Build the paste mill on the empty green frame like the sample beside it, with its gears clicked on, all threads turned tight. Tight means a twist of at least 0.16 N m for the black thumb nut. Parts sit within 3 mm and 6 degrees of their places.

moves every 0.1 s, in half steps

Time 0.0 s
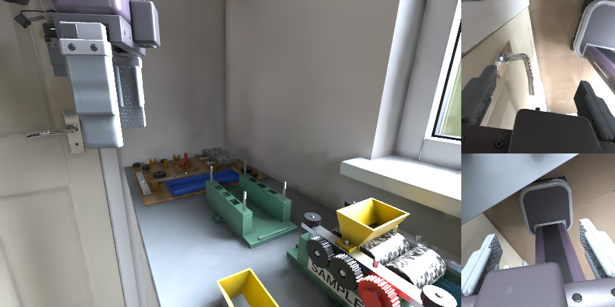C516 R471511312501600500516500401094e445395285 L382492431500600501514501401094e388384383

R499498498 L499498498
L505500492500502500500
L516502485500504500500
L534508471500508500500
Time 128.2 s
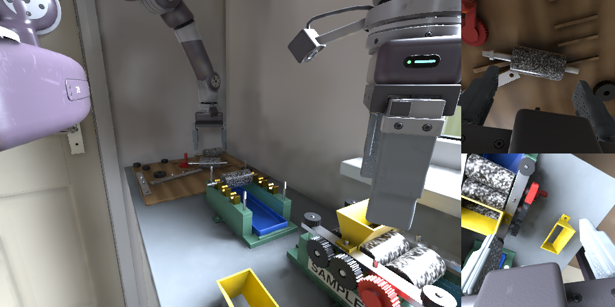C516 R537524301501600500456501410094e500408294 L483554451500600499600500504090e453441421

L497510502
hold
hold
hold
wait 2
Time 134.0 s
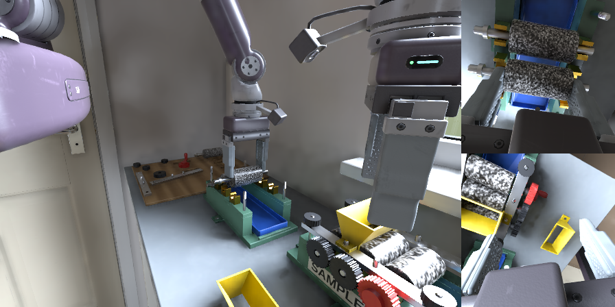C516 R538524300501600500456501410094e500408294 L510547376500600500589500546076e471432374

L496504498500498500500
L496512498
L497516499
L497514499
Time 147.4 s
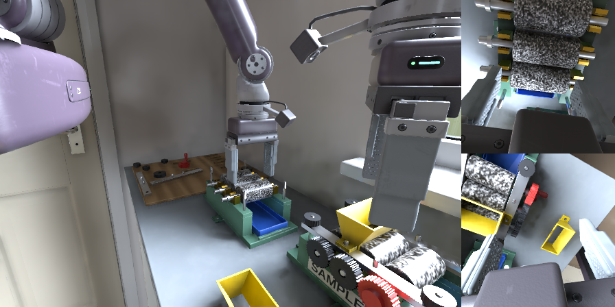C516 R538524300501600500456501410094e500408294 L511546369500600500591500541084e472431369

Re499502503 L441488538500534500500e486468526
L438498543498536501500
L438500543499536503460
L438500543501536502460
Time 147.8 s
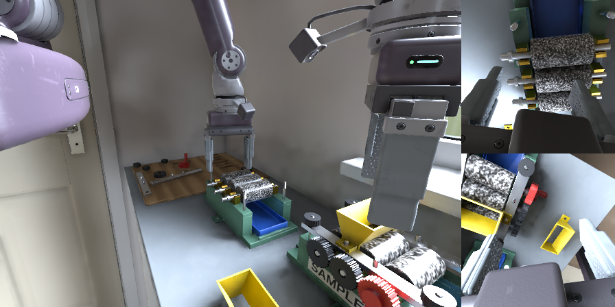C516 R538524300501600500456501410094e500408294 L499545378500600499599500515066e468425375

L436500542500536500468
L438498541500536500500
L436498542501536502500
L438500543501536502500
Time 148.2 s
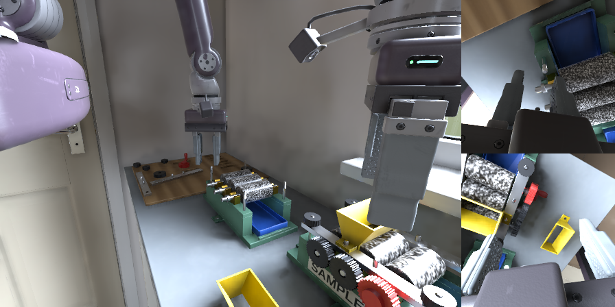C516 R537524300501600500456501410094e500408294 L485545387500600500599500487034e463422383

L439500542500536500500
L439500542500536500500
L439500542500536500500
L438500541500538500500
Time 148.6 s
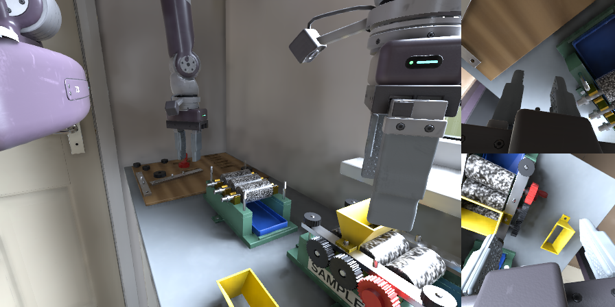C516 R538524300501600500456501410094e500408294 L472545397500600500592499460034e458420391

L438500541501536502500
Re502500499 L439500542500536500500e459500536
L439500542500536500500e458502537
L441498541500536500500e459498543
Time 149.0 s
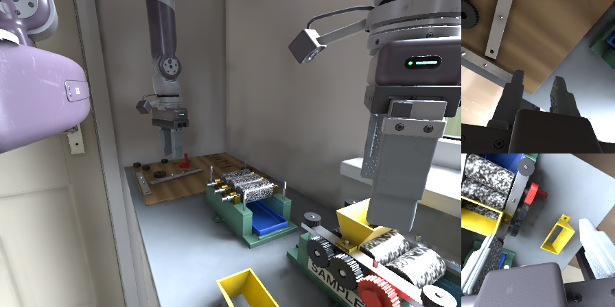C516 R537524300501600500456501410094e500408294 L459546406500600500577500437034e450420400

L441500541498536501500
L442510543498536501500
L445522541500534500500
L462546530502524499500
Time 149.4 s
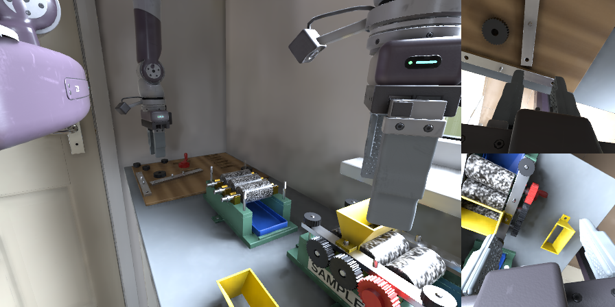C516 R538524301501600500456501410094e500408294 L446549415500600499557499418034e441422410

L478564517503514501500
L491556508
L498536504501502502500
L501516502
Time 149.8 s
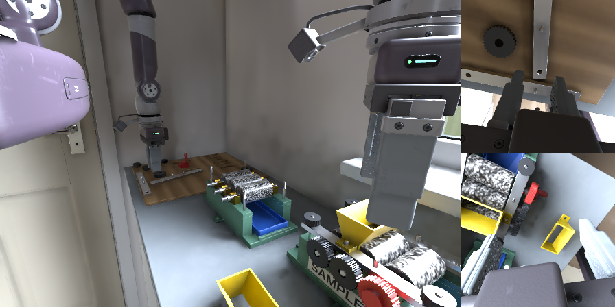C516 R537524301501600500456501410094e500408294 L443561417500600500552500414034e437434411

hold
hold
hold
L497498499
